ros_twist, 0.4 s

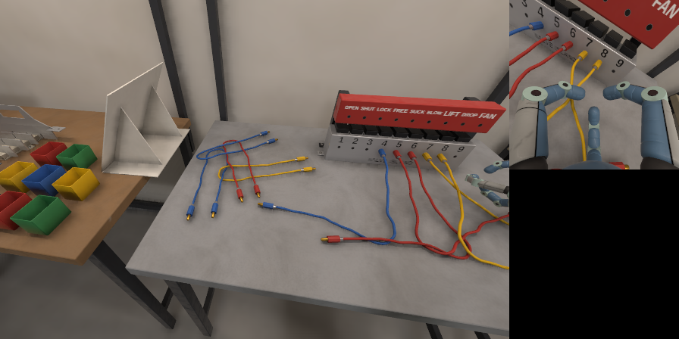R 575 -308 942, 90 23 -38, 21 -97 -9, 30, tips 0 -23 133, 20 11 133, -20 11 132. Base. Camera 92 222 1318, 75 11 -66, 14 -99 0

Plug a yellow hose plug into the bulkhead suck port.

twist: {linear: {x: -0.050, y: -0.028, z: 0.006}, angular: {x: 0.08, y: 0.21, z: -0.09}}
gripper: {position: 0.028}
thumb: {thumb_x: 0.000, thumb_y: 0.004, thumb_z: -0.001}
index: {index_x: -0.003, index_y: 0.000, index_z: -0.001}
middle: {middle_x: 0.004, middle_y: -0.001, middle_z: -0.001}
cmd_vel: {linear: {x: 0.000, y: 0.000}, angular: {z: 0.000}}
